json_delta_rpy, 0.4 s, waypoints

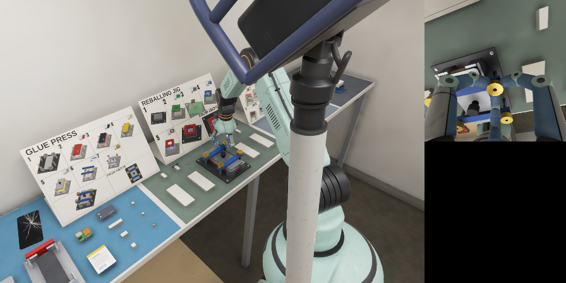R 466 -269 50, 0 0 -100, -80 -60 0, 21, tips 0 -19 132, 16 9 132, -15 9 132. Base. Camera -145 566 839, 51 -62 -59, -78 -63 -1

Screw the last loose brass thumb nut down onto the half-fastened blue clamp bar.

{"arm": {"position": {"x": 0.1, "y": 0.9, "z": 0.9}, "rotation": {"roll": -0.2, "pitch": 0.1, "yaw": -51.8}, "thumb": {"thumb_x": 0.0, "thumb_y": -1.6, "thumb_z": 0.0}, "index": {"index_x": 0.5, "index_y": 0.5, "index_z": 0.0}, "middle": {"middle_x": -0.6, "middle_y": 0.6, "middle_z": 0.1}}, "base": {"forward": 0.0, "left": 0.1, "turn_left": 0.0}}
